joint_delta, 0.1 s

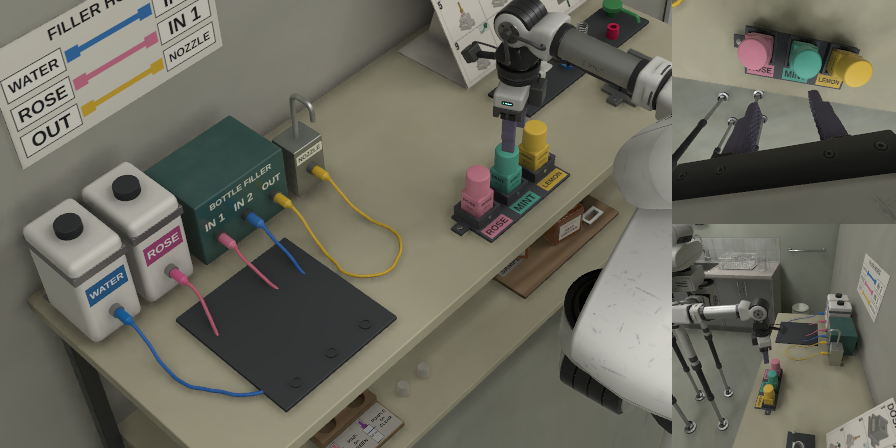R joints 100 106 -85 90 -73 94 163, 565 -432 182, 0 0 -100, 15 -99 0, 55. Torso joints 633. Base. Camera 32 884 1426, 40 -58 -72, -86 -51 -7

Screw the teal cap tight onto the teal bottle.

done
